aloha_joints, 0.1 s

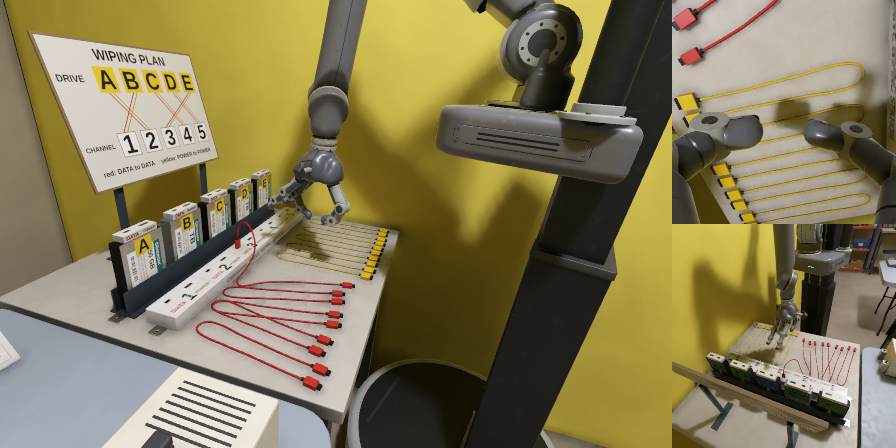R joints -16 43 6 130 -29 7 41, 423 148 135, 3 3 -100, 100 6 3, 30, tips 0 -28 158, 30 125 157, 0 25 160, -30 123 158. Torso joints 863. Base. Camera -54 755 454, 52 -76 -39, -80 -59 8
[-0.274, 0.750, 0.102, 2.265, -0.498, 0.123, 0.719, 0.20, 0.000, -0.028, 0.158, 0.030, 0.125, 0.157, 0.000, 0.025, 0.160, -0.030, 0.123, 0.158, 0.863, 0.000, 0.000, 0.000]

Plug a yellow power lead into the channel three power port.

[-0.411, 0.794, -0.042, 2.367, -0.303, -0.076, 0.948, 0.20, 0.000, -0.029, 0.158, 0.030, 0.124, 0.158, 0.000, 0.025, 0.160, -0.030, 0.124, 0.158, 0.863, 0.000, 0.000, 0.000]
